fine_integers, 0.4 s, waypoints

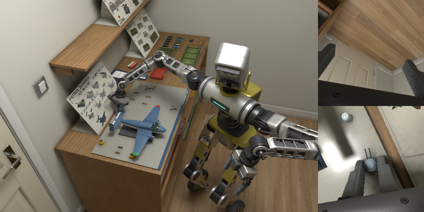R 359 -596 25, 33 11 -94, 31 -95 0, 21. L 359 281 271, 29 -17 -94, 50 86 0, 110. Base. Camera 951 565 1228, -46 -58 -67, -76 65 -3
35866,-59617,2480,-29997,-4820,-5322,2082,35884,28149,27120,7320,27088,-1278,11000,0,0,0

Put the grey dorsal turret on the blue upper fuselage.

35820,-59533,3524,-30014,-4754,-5328,0,35883,28150,27120,7321,27088,-1276,11000,12,4,4
